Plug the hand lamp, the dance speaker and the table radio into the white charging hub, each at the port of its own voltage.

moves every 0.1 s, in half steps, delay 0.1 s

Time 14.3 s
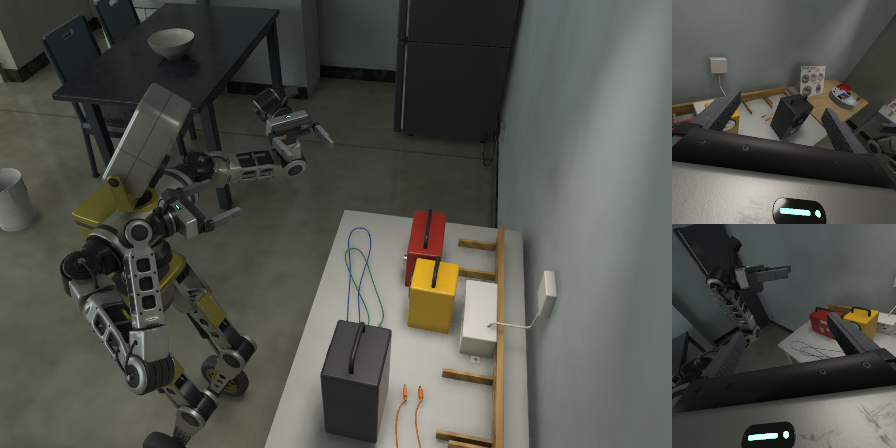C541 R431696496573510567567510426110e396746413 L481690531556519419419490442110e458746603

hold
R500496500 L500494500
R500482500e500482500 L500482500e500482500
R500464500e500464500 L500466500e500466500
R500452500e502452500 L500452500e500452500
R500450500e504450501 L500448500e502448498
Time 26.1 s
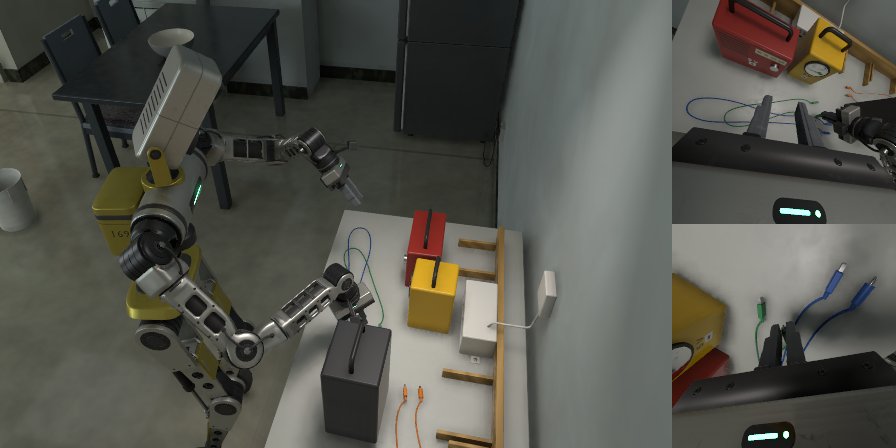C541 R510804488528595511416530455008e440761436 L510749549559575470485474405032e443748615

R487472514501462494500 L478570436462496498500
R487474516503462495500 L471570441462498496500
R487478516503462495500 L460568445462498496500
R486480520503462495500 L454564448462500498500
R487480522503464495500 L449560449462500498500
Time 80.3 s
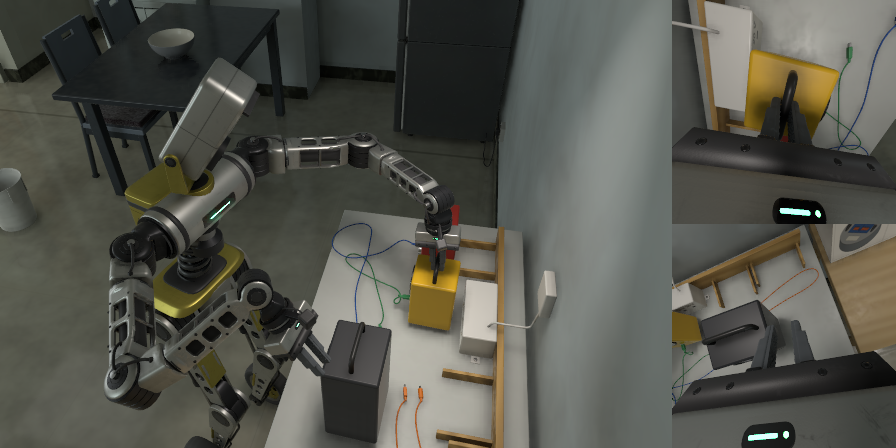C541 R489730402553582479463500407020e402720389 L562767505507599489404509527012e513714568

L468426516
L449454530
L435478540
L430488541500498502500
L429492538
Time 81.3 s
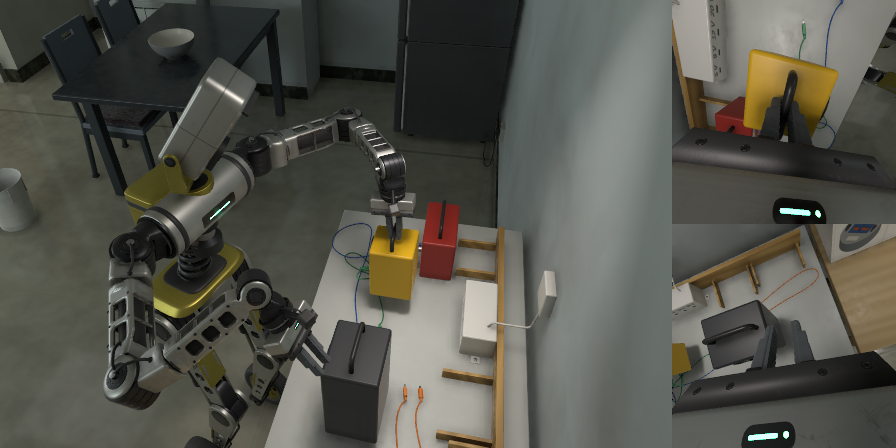C541 R489730402553582479464500407020e402720389 L532755523507599488404510525012e503710595

L493494576
L509494577
L515494577
L517494577
L516494579
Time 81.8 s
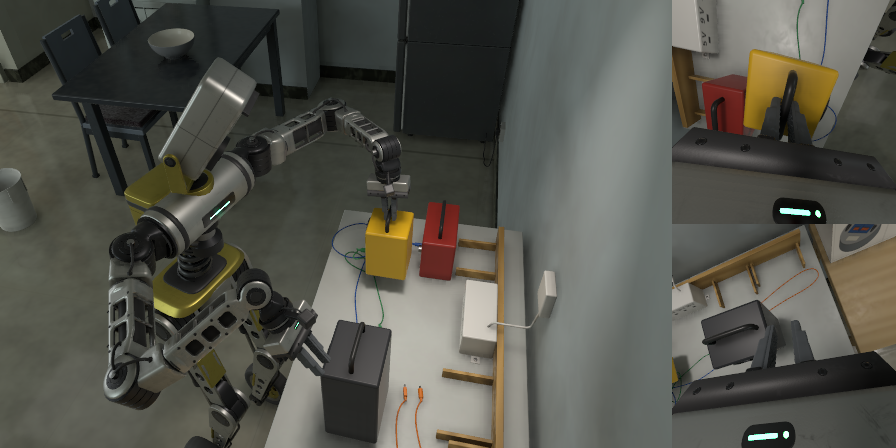C541 R489730402553582479463500407020e402720389 L532755541507599488404510525012e492710610

L516492579500498498500
L515492579
L515492577
L515494577
L515494577e472504519
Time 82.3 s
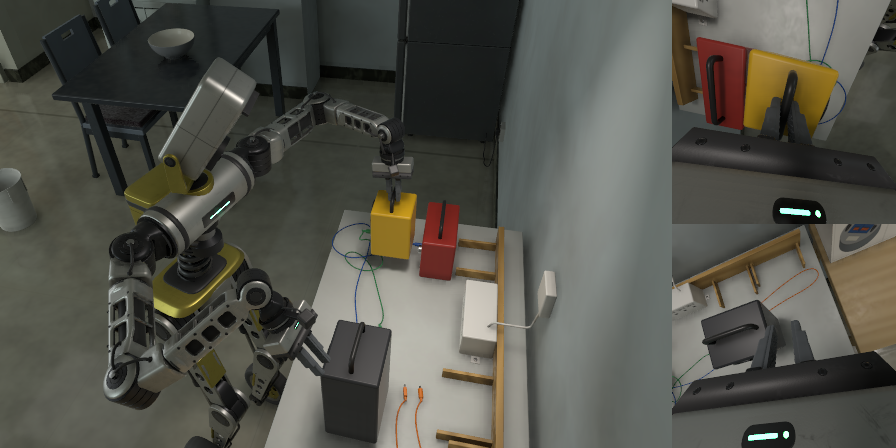C541 R489730402553582479463500407020e402720389 L537755562507599488404510525012e481710619

L515492577e474506517
L515490577e476504516
L517492575e481500512
L520496573502498500500e488500508
L530504563e502500500
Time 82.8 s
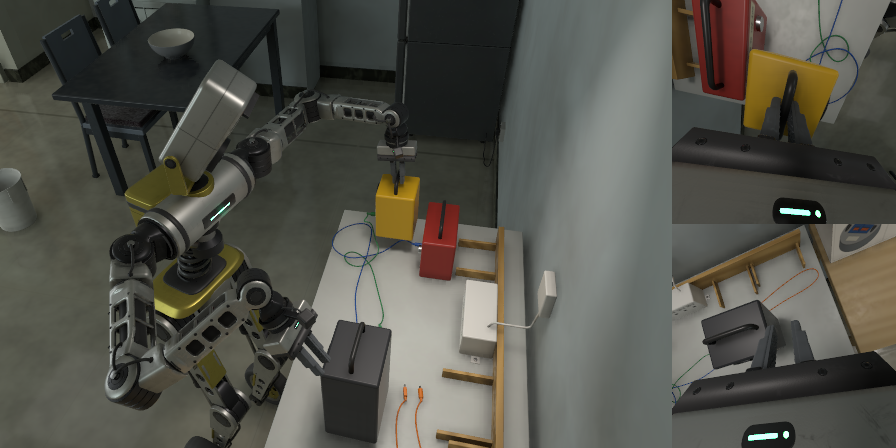C541 R489730402553582479463500407020e402721389 L542755585507599488404510525012e474711623

L535516550e511500496
L523536525e507502497
L507552507e502502498
L498550500e500502500
L498540500e500500500
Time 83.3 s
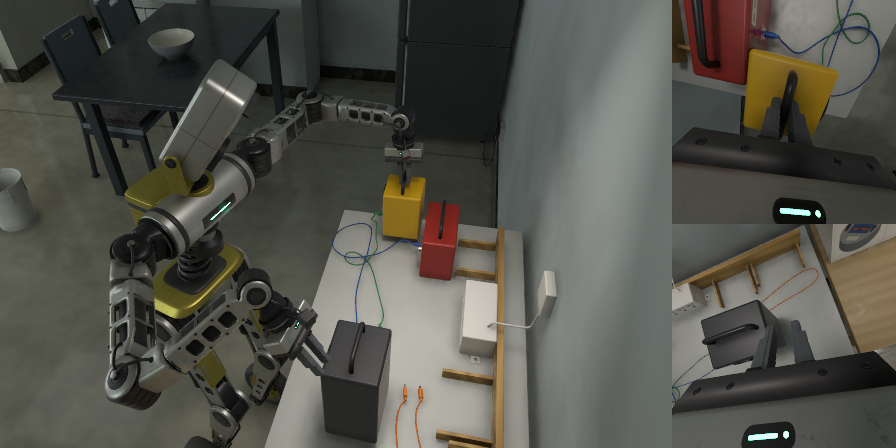C541 R489730402553582479463500407020e402721389 L547765594507599488403510524012e475711623

L498528500e500500500
L498518498e502500498
L498504498e500500500
Le500500500
hold
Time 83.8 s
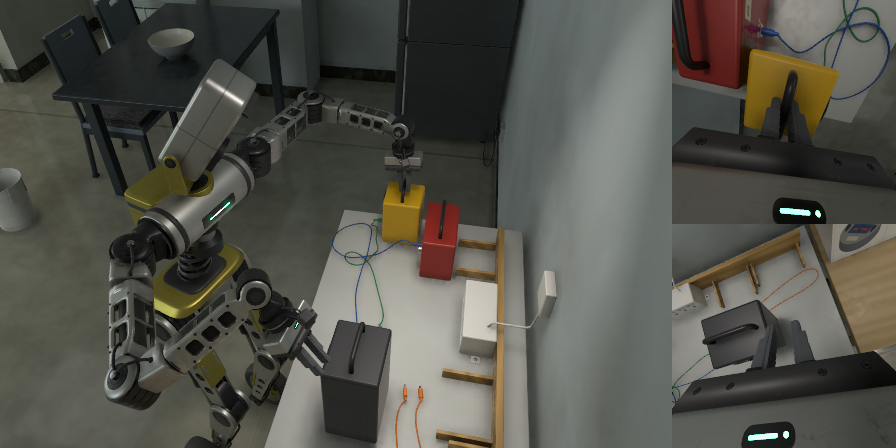C541 R489730402553582479463500407020e402721389 L548772594508599489403510524012e475711623

hold
L500492500500500500500
hold
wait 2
R498500500500500500503 L498498500500500500529
hold
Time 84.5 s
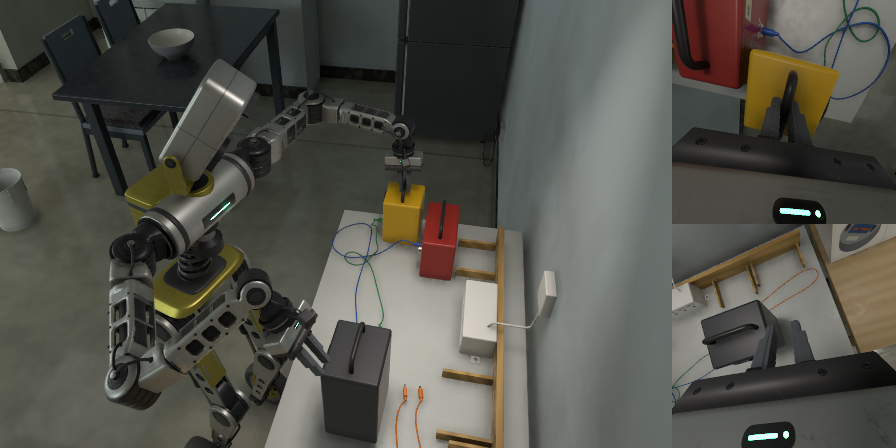C541 R489730402553582479463500407020e402721389 L548772594508599489403510524012e475711622

hold
L498502500
hold
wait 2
L498498502
L496494501
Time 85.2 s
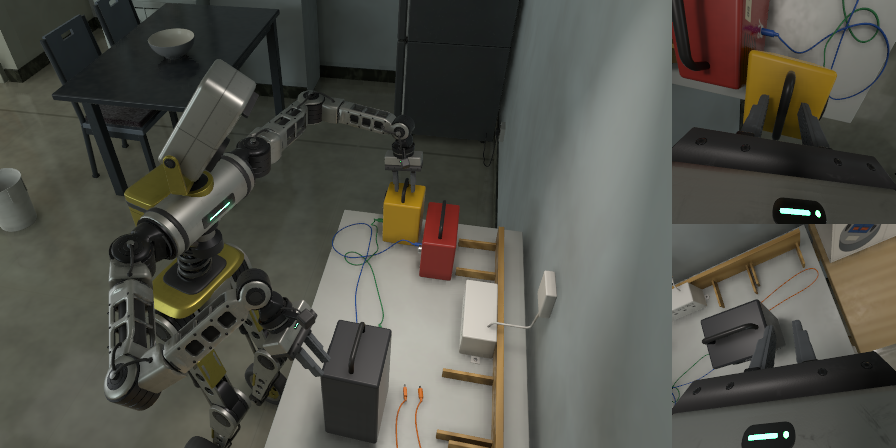C541 R489730402553582479463500407023e402721389 L548771594508599489403510524041e475711622

L496484501
L497472504
L497460504
L495454505
R509492516504504499500 L491456496498496498500
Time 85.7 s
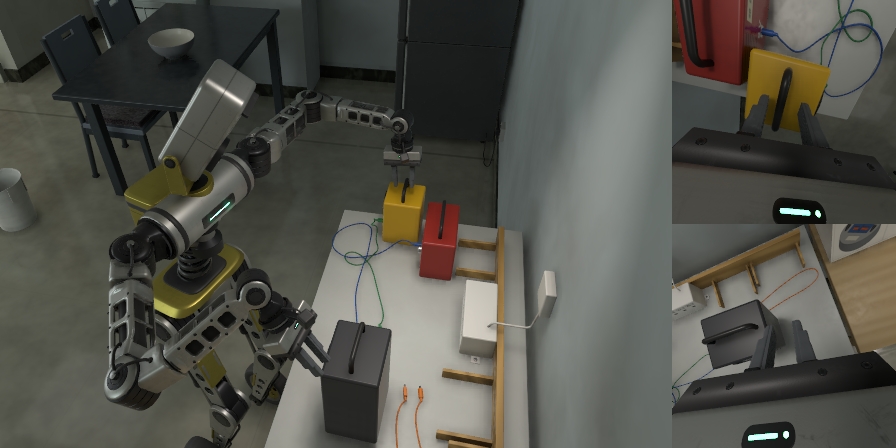C541 R489730402553582479463500407023e402721389 L547766595508599489403510524041e474711623

R520482541511508498500 L484464480497488495500
R536484564515512499500 L479468463495482495500
R545494579516514499500 L477466450493480494500
R550510586519516498500 L484468438491476492500
R549526590521518498500 L491474427489474492500
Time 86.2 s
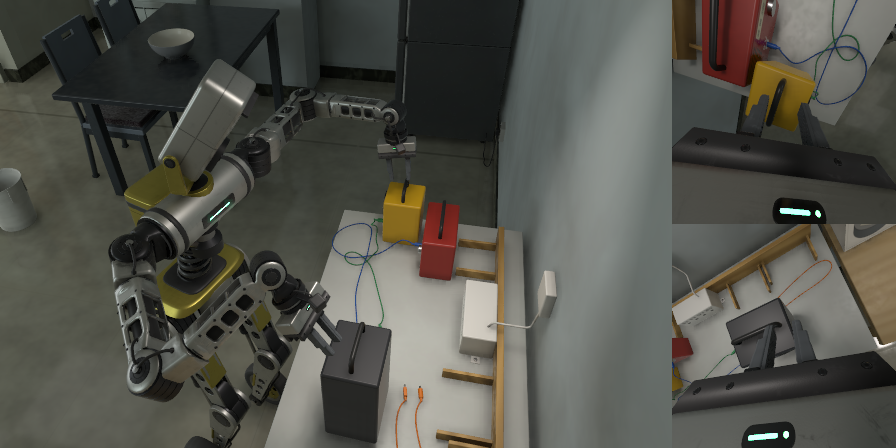C541 R496727415553583483456509411023e414720393 L542755588513598486402515512041e470710625

R546532593522518500500 L496480418487474493500
R543528597520518500500 L503484415487474493500
R541526598520518500500 L505486415487474493500
R539528598520518502500 L505486417487474493500
R535534597520520502500 L501482416485474495500
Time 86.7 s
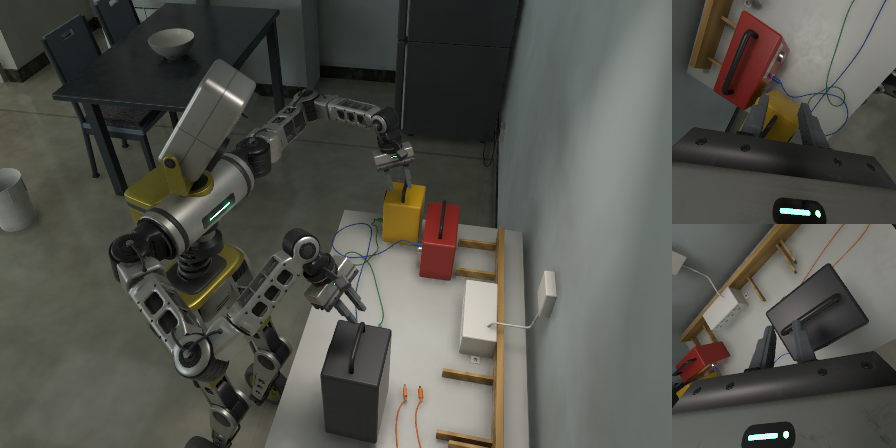C541 R508734440550586490442525423023e432723406 L542750566524595481403522486041e474710623

R533540597520520502500 L498478418484474497500
R530548592520520504500 L494474421484474497500
R529556588520520504500 L491470423484474497500
R524568581519520506500 L491468423484474497500
R518578571519520506500 L491468423484474499500e542492466
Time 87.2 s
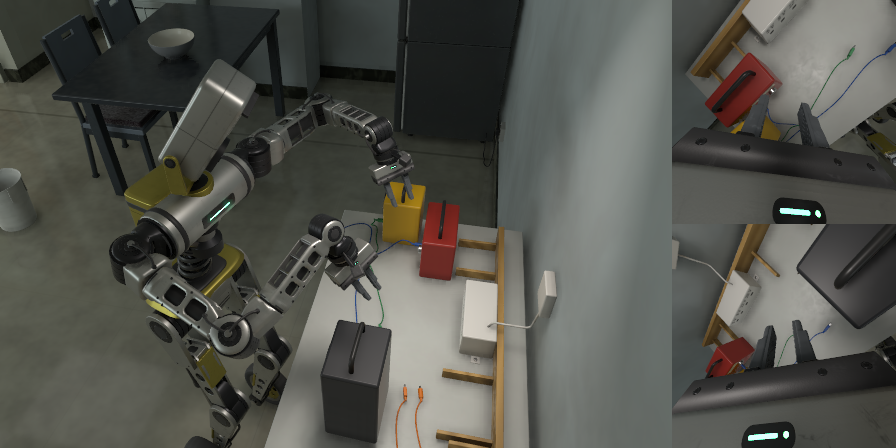C541 R516745463546588496429535439023e445729422 L541745547532592476410522463041e484710617

R514588560519522508500e503526525 L496472422484474501500e543490462
R510594553519522508500e501554543 L502474421482474500500
R508598542518522510500 L506476422484474501500
R503602537518522510500 L510480422484476501500
R501602527514522509500 L509482426484478501500
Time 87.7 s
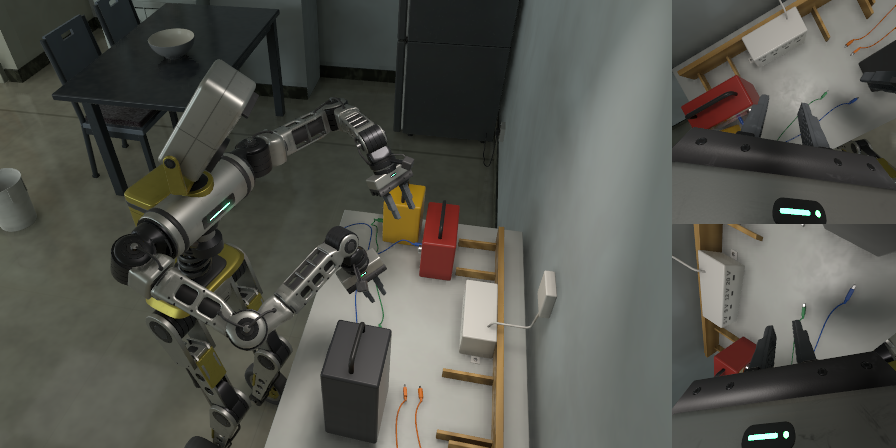C541 R521770481539592504415538464023e447741435 L540736523540587471423514437041e496708605

R498600520514522509500 L508484432484478501500
R498590512514520509500 L504484442485480501500
R497580505513518509500 L498486449487484502500
R498564500509512506500 L496486458489488502500
R499550496504506503500 L497488467492490500500
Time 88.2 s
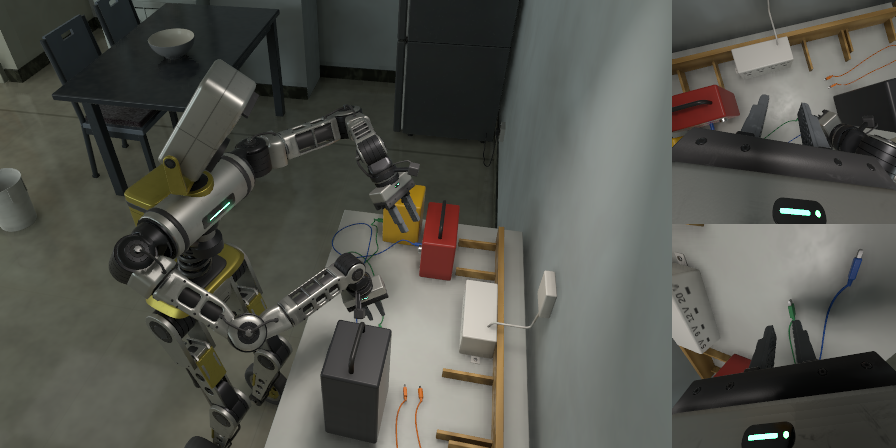C541 R520796486532594510407533486023e443752441 L542732506545583467437504423041e505707592

R499530496 L496492479494494499500
R498510498 L498498491498498500500
R498500498500500500500
hold
R500502500 L500500500
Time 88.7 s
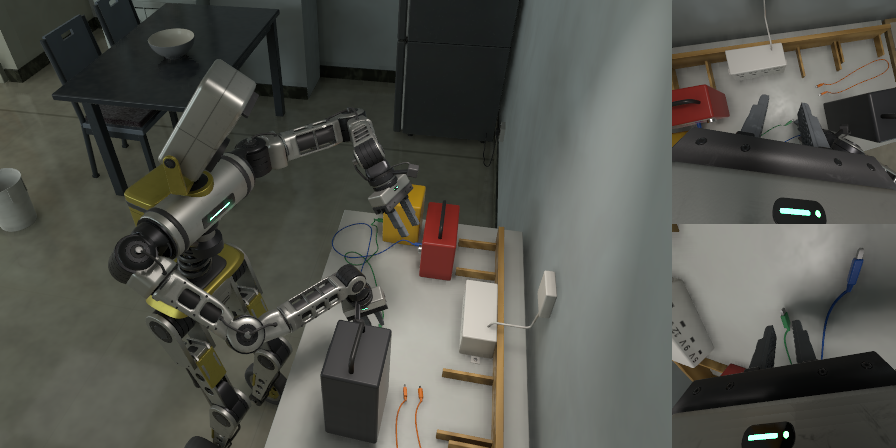C541 R520803485531595510406532489023e442754442 L541730501546582466441500420041e507707588

R506514501500498500500
R512534500500492500500
R516546501500490500500
R516546503500492500500
R513538505
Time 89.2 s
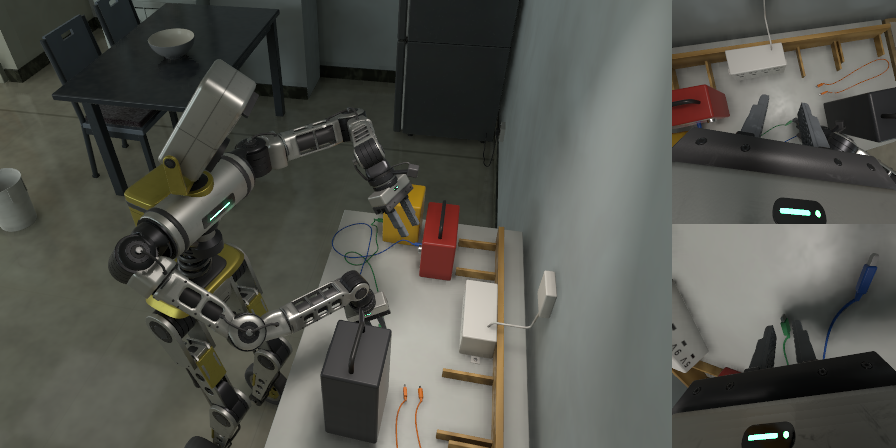C541 R522809485530595512406532485023e442755445 L541730501546582466441500420041e507707588

R511530504
R506518501
R502506500
hold
hold
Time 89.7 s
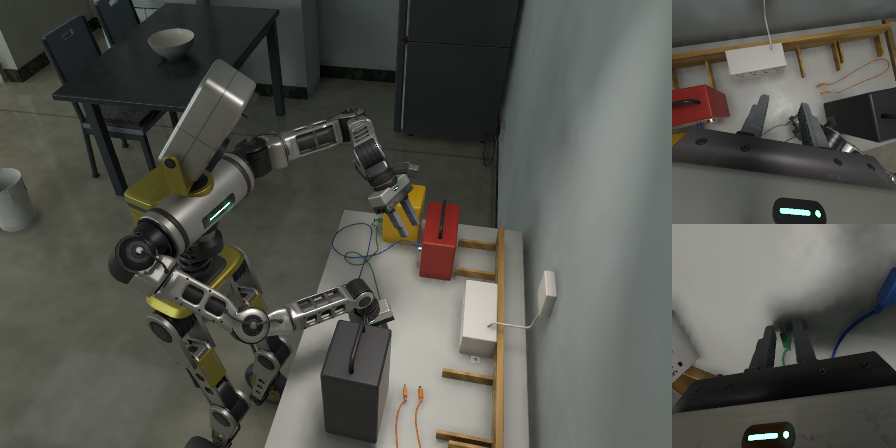C541 R525816486530595512407532483023e443755449 L541730501546582466440500420041e507707588

R500500500500500500476
hold
hold
hold
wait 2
R502492500 L500500500500500500491
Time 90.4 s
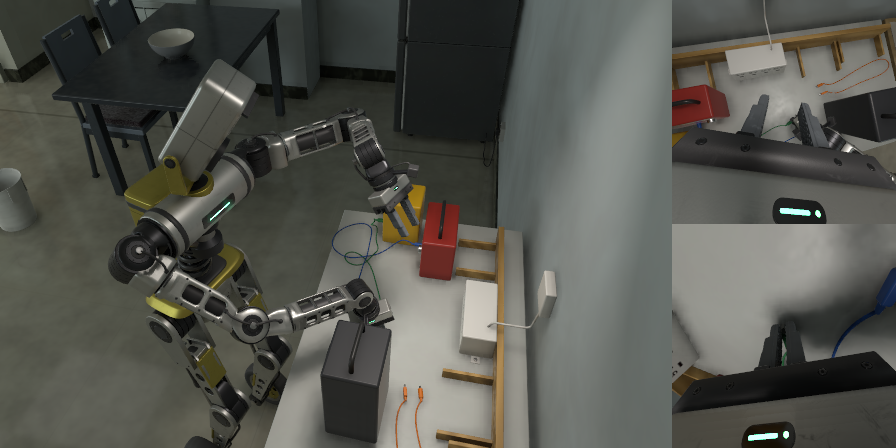C541 R525816486530595512407532483008e443755449 L541730501546582466440500420041e507707588

R502482500
R500468498
R500462502500500498500 L495500503500500502500
R499464516504498491500 L479508514498502508500
R496474530509496484500 L462520525497504514500
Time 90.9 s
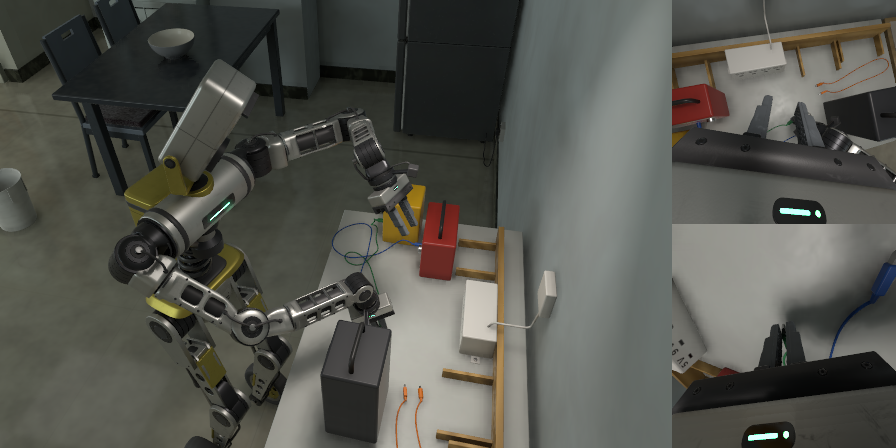C541 R525809487531594513407533483008e444754447 L540730502545582466440499420032e507707588

R491492533511494478500 L460540535494506519500
R492504531511494476500 L470560539493508523500
R498496530511492476500 L482578537491508525500
R501480533509490477500 L489586534489508526500e462520554
R502470529509488477500 L486586538487510526500e459512551
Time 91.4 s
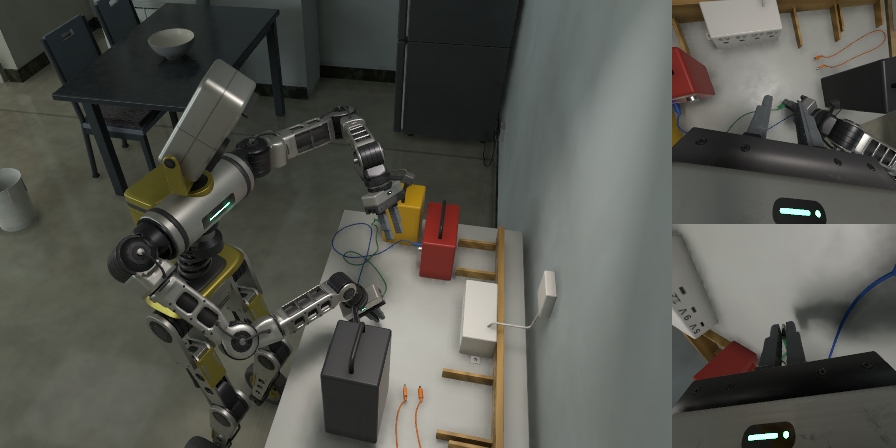C541 R523807494547585523416551483008e437760442 L533743510529587459437485424032e500712601

R499466526509486477500 L477582540483512523500
R496464522508484479500 L466578538482512519500
R492464521508484479500 L458576534480512516500
R489466516510484482500 L456572526479512514500
R487468516510482482500 L456568515479512512500
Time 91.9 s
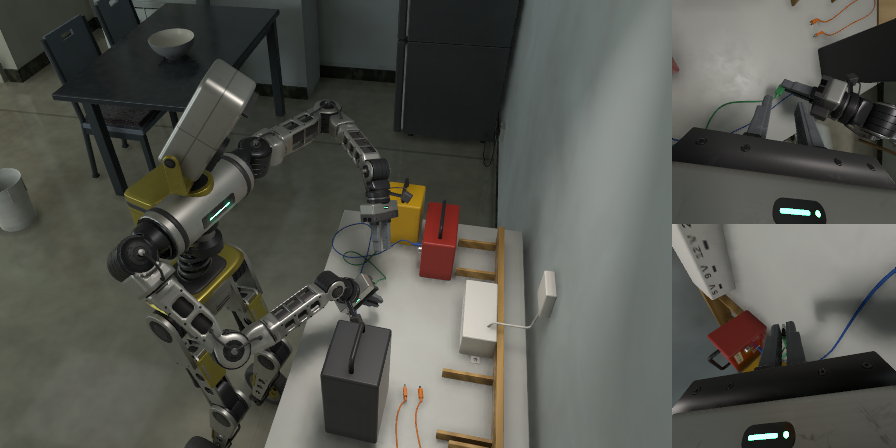C541 R523797501560572536431569477008e433763438 L525765520506583444435461435032e488714614

R487468514510482482500 L462560498482512511500
R485470513509482484500 L470550486484510509500
R485472511507484485500 L478538477487510505500
R486476509506488489500 L484526476489508504500
R491486506 L491514484
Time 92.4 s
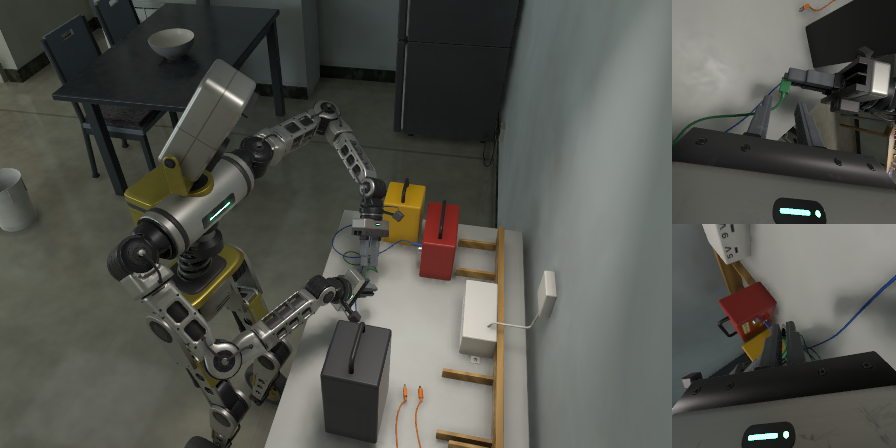C541 R519788505563558552448581473008e428764432 L516780518492571430433444450032e485716616

hold
hold
hold
L496510489
L492520478
L491526474
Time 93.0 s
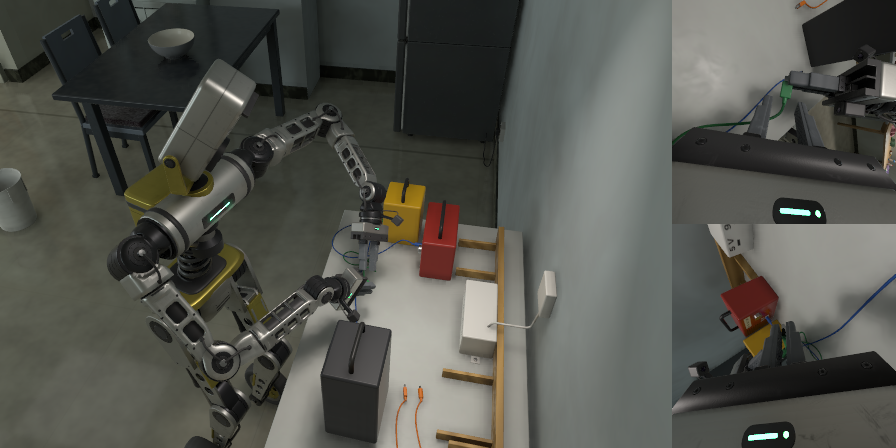C541 R518787505563556553449582474008e427764431 L515782516491570429433443452032e487718614

L493526474
L496522479
L497516483
L498510489
hold
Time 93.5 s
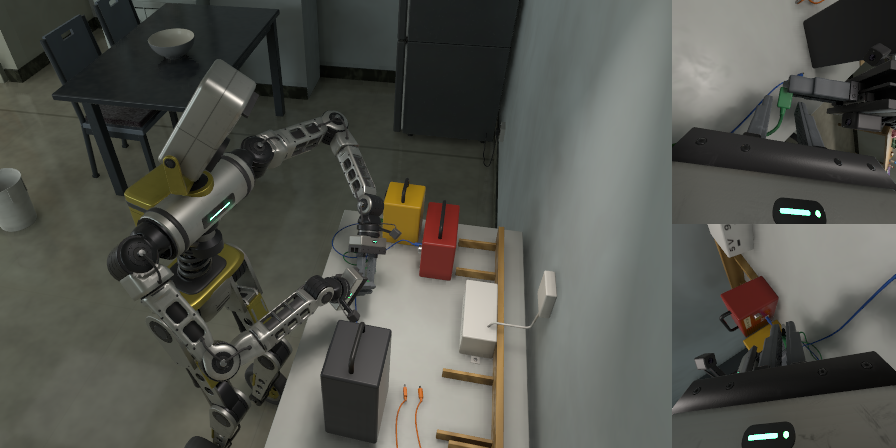C541 R518787505563556553449582474008e427764431 L513788510491570429433443452032e491722610

hold
hold
L500498500500500500468
hold
hold
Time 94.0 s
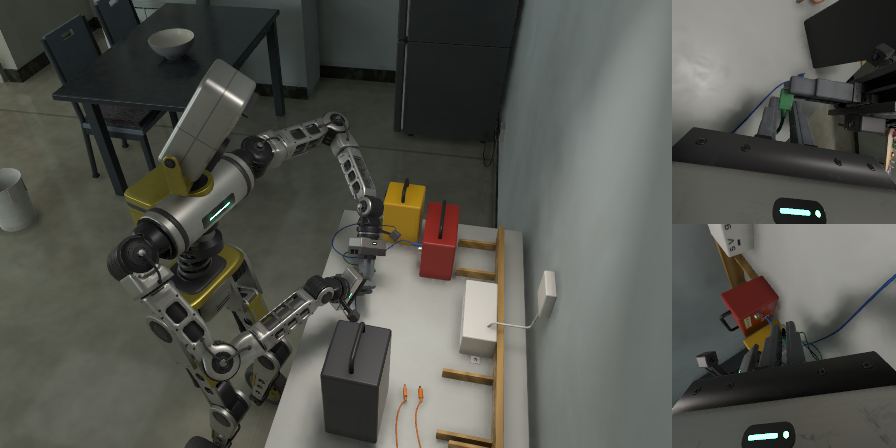C541 R518787505563556554449582474008e427764431 L513789509491571430433443451016e491722609

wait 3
R500502500500500500518
hold
L500500500
hold
hold
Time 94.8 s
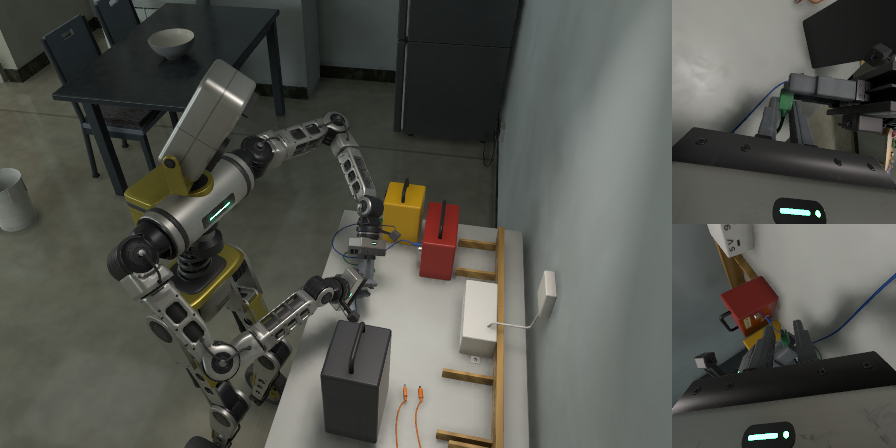C541 R518787505563556554449582474026e427764431 L513789509491570429433443452016e491722609

hold
R498496500
R495492495
R488488487
R481482482
R472476478
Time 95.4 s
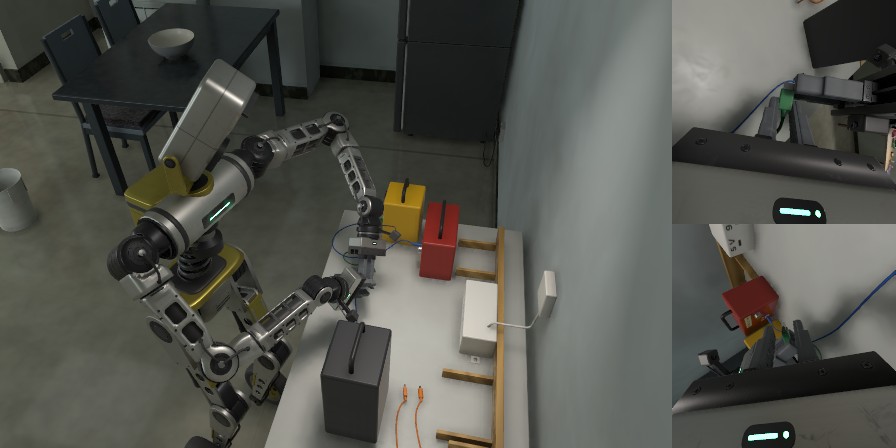C541 R516786504563556553449582474026e426764429 L513789509491570429433443452016e491722609

R467472473
R462470476496500499500 L509504498502496498500
R455468489492500500500 L526512493507488495500
R448462495485500501500e494488478 L540512494511482494500
R440452492476500499500e505478476 L547506499514480493500
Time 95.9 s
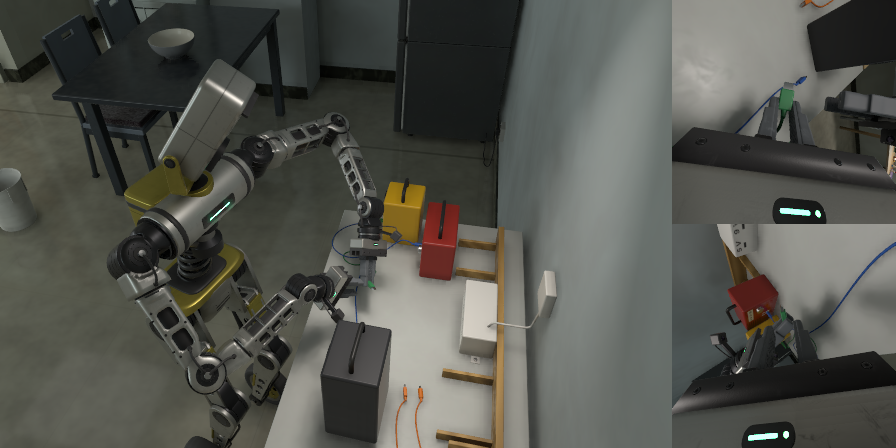C541 R507778499563558552449581471026e421763422 L516790509495572431434445448016e492723608

R439442479467498499500 L550502504516480491500
R442436466463498501500 L552504505514478491500
R455432450463498501500 L553510501514478491500e519498477
R470432437463496501500 L552516496514478493500
R487434424465494503500 L552518494514478491500
